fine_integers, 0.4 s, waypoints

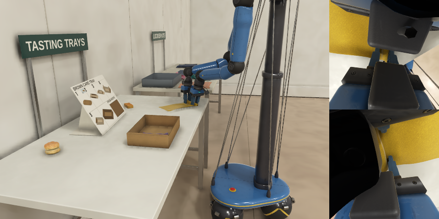R 456 -83 13, 3 2 -100, 70 71 4, 25. L 391 -26 16, 22 -17 -96, -70 -72 -4, 26. Base. Camera 37 1838 531, 29 -92 -28, -96 -29 -2
45627,-8259,1324,11912,28871,480,2529,39071,-2561,1621,28140,-11537,4221,2579,0,0,0

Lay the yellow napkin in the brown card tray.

45813,-8069,1099,11916,28874,593,1430,39241,-2324,1412,28212,-11568,4198,1423,1,-15,-1
